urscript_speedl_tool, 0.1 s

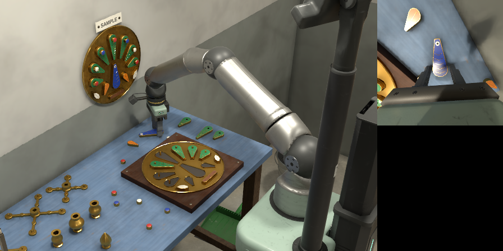R -117 1107 1643, 0 100 0, -34 0 94, 48. Camera 1124, 0 55 83, 100 0 0

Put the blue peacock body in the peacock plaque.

speedl(in_tool([0.000, 0.000, 0.000, 0.00, 0.00, 0.00]), a=5)
rq_move(255)
